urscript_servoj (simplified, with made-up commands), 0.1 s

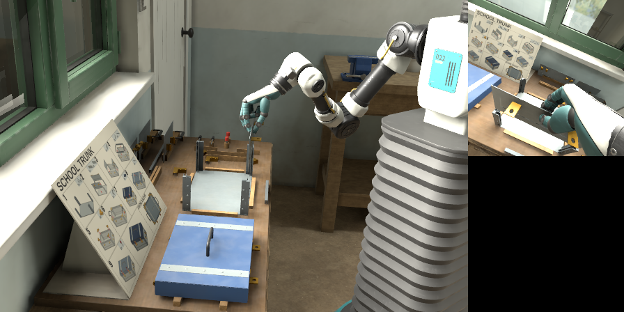R joints 11 26 127 8 -95 56, 459 -324 237, 25 19 -95, 75 -66 7, 0, tips 15 41 124, 24 53 125, 6 53 125, -9 38 60, -20 38 54. Torso joints 359. Base. Camera 1395 843 765, -55 -74 -38, -81 58 4
servoj([0.1896, 0.4545, 2.2177, 0.1455, -1.6612, 0.9792])
rq_move(255)
set_thumb([0.015, 0.041, 0.124])
set_index([0.024, 0.053, 0.125])
set_middle([0.006, 0.053, 0.125])
set_ring([-0.009, 0.038, 0.060])
set_little([-0.020, 0.038, 0.054])
set_torso([0.359])
set_base([0.000, 0.000, 0.0000])

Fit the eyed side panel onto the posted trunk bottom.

servoj([0.1770, 0.4452, 2.2113, 0.1320, -1.6413, 0.9641])
set_thumb([0.018, 0.057, 0.117])
set_index([0.022, 0.046, 0.122])
set_middle([0.006, 0.044, 0.121])
set_ring([-0.010, 0.038, 0.059])
